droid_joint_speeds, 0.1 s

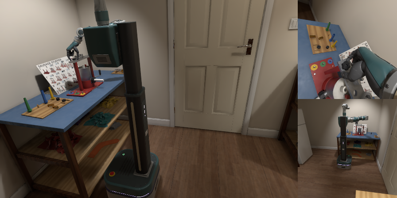R joints 111 73 -112 104 101 -50 -11, 534 -269 1061, 0 -1 -100, 78 62 -1, 24, tips 15 20 124, 15 74 125, 6 43 74, -10 40 66, -22 39 59. Torso joints 740. Base. Camera -514 967 1349, 29 -86 -43, -96 -29 -7

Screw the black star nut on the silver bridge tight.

[-0.41, -0.31, 0.38, -0.72, 1.16, -0.72, -2.25, 0.75, 0.000, 0.000, 0.000, 0.000, 0.000, 0.000, 0.000, 0.000, 0.000, 0.000, 0.000, 0.000, 0.000, 0.000, 0.000, 0.000, 0.000, 0.000, 0.00]
